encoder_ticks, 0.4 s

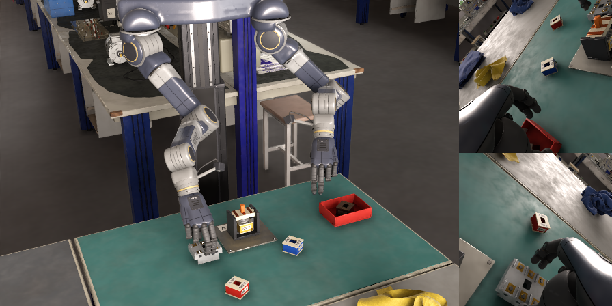R joints -39 46 64 69 -21 -61 -33, 623 -132 48, 0 0 -100, 98 18 0, 61, tips 15 10 124, 24 86 126, 6 86 125, -10 41 65, -21 39 59. L joints 70 44 -83 103 42 -67 4, 494 232 100, 0 1 -100, -94 34 0, 54, tips 15 -12 124, 24 -81 125, 6 -81 125, -10 -40 66, -21 -39 60. Torso joints 620. Base. Camera 1966 -331 975, -88 18 -44, 22 98 -3
1605,2572,2771,2834,1806,1356,1674,61,15,10,124,24,86,126,6,86,125,-10,41,65,-21,39,59,2846,2550,1103,3216,2530,1288,2095,54,15,-12,124,24,-81,125,6,-81,125,-10,-40,66,-21,-39,60,620,0,0,2048

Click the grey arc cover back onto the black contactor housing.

1608,2556,2787,2793,1818,1407,1667,52,15,13,124,24,80,126,6,80,125,-10,41,66,-21,39,59,2846,2551,1103,3217,2530,1286,2095,54,15,-12,124,24,-81,125,6,-81,125,-10,-40,66,-21,-39,59,620,0,0,2048
